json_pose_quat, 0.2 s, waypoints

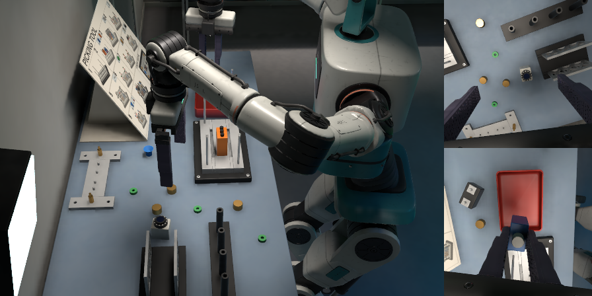R 436 -161 163, 0 0 -100, -100 3 0, 27. L 441 319 230, 0 0 -100, 0 100 0, 128. Base. Camera 236 1133 981, 9 -75 -65, -99 -14 2
{"right": {"position": [0.436, -0.161, 0.163], "rotation": [0.002, 0.696, -0.718, 0.001], "gripper": 0.027}, "left": {"position": [0.441, 0.319, 0.230], "rotation": [0.000, 0.001, -1.000, 0.000], "gripper": 0.128}, "base": [0.000, 0.000, 0.000]}

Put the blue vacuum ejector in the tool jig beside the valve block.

{"right": {"position": [0.417, -0.112, 0.173], "rotation": [0.000, 0.756, -0.655, 0.000], "gripper": 0.000}}
